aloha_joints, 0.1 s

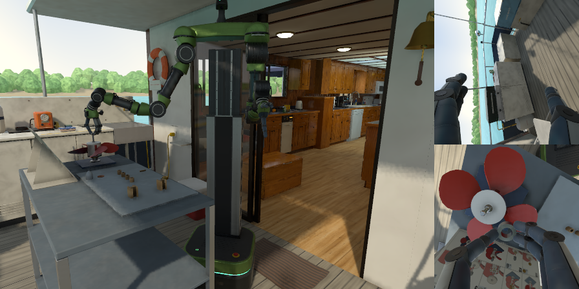R joints 61 22 89 -23 -79 -146, 315 -736 210, -1 2 -100, 13 99 1, 23, tips 0 -21 144, 12 20 146, -12 17 146. L joints 13 -14 140 0 -98 0, 495 312 332, 91 20 -37, -36 -8 -93, 126, tips 0 75 145, 12 -74 147, -12 -74 147. Torso joints 798. Base. Camera 1697 360 456, -96 -22 -20, -23 97 0
[0.219, -0.250, 2.450, -0.001, -1.703, -0.002, 1.00, 0.000, 0.075, 0.145, 0.012, -0.074, 0.147, -0.012, -0.074, 0.147, 1.071, 0.389, 1.546, -0.394, -1.370, -2.553, 0.18, 0.000, -0.021, 0.144, 0.012, 0.020, 0.146, -0.012, 0.017, 0.146, 0.798, 0.000, 0.000, 0.000]

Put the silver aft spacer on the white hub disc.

[0.220, -0.249, 2.450, 0.000, -1.704, -0.001, 1.00, 0.000, 0.075, 0.145, 0.012, -0.074, 0.147, -0.012, -0.074, 0.147, 1.144, 0.436, 1.487, -0.390, -1.358, -2.557, 0.06, 0.000, -0.015, 0.142, 0.012, 0.014, 0.144, -0.012, 0.012, 0.144, 0.798, 0.000, 0.000, 0.000]
